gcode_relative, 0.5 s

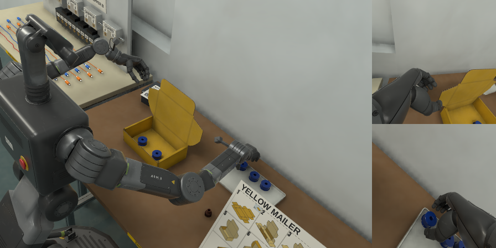R 696 -308 40, 17 3 -99, 97 16 17, 54, tips 15 12 125, 21 81 126, 4 81 125, -12 82 122, -28 83 110. L 548 211 223, -1 -77 -64, -100 1 0, 36, tips 15 -21 125, 21 -72 125, 4 -72 125, -13 -73 122, -27 -74 109. Base. Camera -322 -838 1171, 57 49 -66, 73 -68 12

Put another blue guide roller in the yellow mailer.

T1 G91 G1 X0.2 Y0.3 Z-10.7 A0.0 B0.0 C0.0 S54.2
T2 G91 G1 X0.0 Y0.0 Z0.0 A0.0 B0.0 C0.0 S36.2
